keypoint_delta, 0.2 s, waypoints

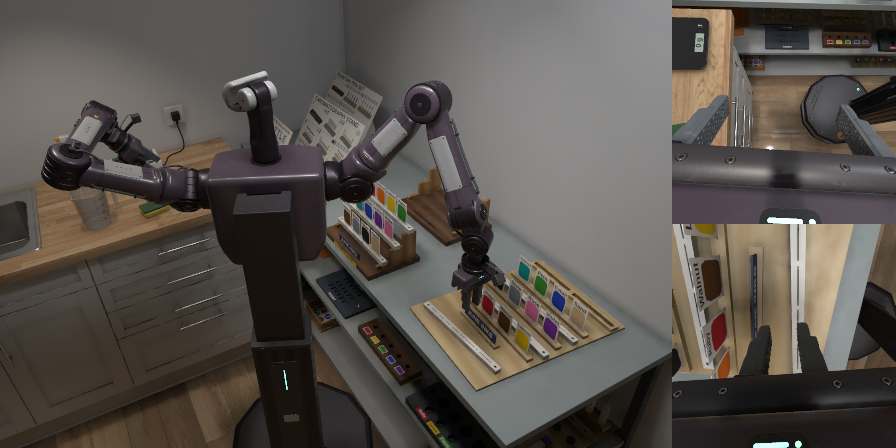R 312 1028 1096, 1 100 0, -84 1 -54, 26. L -600 803 1528, 59 77 24, 38 0 -93, 110. Base. Camera 1162, -3 57 82, 100 5 0

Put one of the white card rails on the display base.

R480506496500500498498500502 L500500500500500500500500500 B501500500
